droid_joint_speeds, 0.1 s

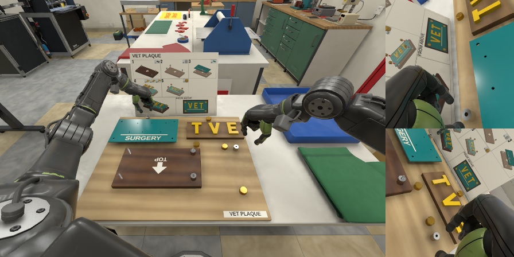R joints 86 31 -77 102 81 -65 12, 479 0 166, 1 0 -100, 50 86 1, 17, tips 15 24 124, 16 70 126, 6 43 74, -10 40 66, -21 39 60. L joints 55 49 -19 51 77 -88 -61, 553 476 72, -1 0 -100, -69 72 1, 17, tips 15 -25 125, 15 -69 125, 6 -44 74, -10 -40 66, -21 -39 60. Torso joints 408. Base. Camera 100 34 530, 65 29 -70, 40 -92 0

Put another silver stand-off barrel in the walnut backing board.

[-0.01, 0.02, 0.02, -0.06, 0.04, 0.00, -0.06, 0.82, 0.000, 0.000, 0.000, 0.000, 0.000, 0.000, 0.000, 0.000, 0.000, 0.000, 0.000, 0.000, 0.000, 0.000, 0.000, -0.03, -0.02, 0.00, -0.03, -0.01, 0.04, -0.03, 0.83, 0.000, 0.000, 0.000, 0.000, 0.000, 0.000, 0.000, 0.000, 0.000, 0.000, 0.000, 0.000, 0.000, 0.000, 0.000, 0.000, 0.000, 0.000, 0.00]
